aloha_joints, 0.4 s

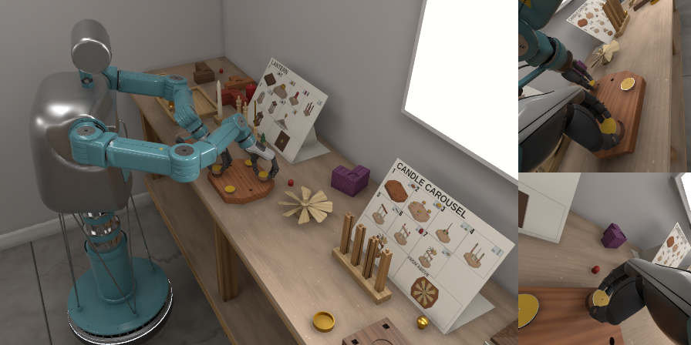R joints 92 29 -89 82 -131 81 -98, 632 -185 62, -1 1 -100, 91 -42 -1, 31, tips 15 22 124, 21 68 125, 4 69 125. L joints 85 1 -85 95 43 -82 68, 470 -116 64, 0 0 -100, -91 42 0, 31, tips 14 -22 124, 21 -67 125, 4 -69 125. Torso joints 300. Base. Camera 298 -1543 1084, 18 79 -59, 97 -22 0
[1.483, 0.025, -1.475, 1.656, 0.757, -1.429, 1.190, 0.33, 0.014, -0.022, 0.124, 0.021, -0.067, 0.125, 0.004, -0.069, 0.125, 1.604, 0.504, -1.552, 1.434, -2.281, 1.418, -1.710, 0.32, 0.015, 0.022, 0.124, 0.021, 0.068, 0.125, 0.004, 0.069, 0.125, 0.300, 0.000, 0.000, 0.000]

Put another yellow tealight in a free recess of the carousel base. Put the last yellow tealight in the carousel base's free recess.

[1.481, 0.022, -1.477, 1.653, 0.754, -1.427, 1.191, 0.17, 0.015, -0.032, 0.122, 0.021, -0.061, 0.124, 0.005, -0.064, 0.124, 1.597, 0.504, -1.554, 1.432, -2.286, 1.410, -1.707, 0.17, 0.016, 0.035, 0.122, 0.020, 0.059, 0.123, 0.004, 0.064, 0.124, 0.300, 0.000, 0.000, 0.000]
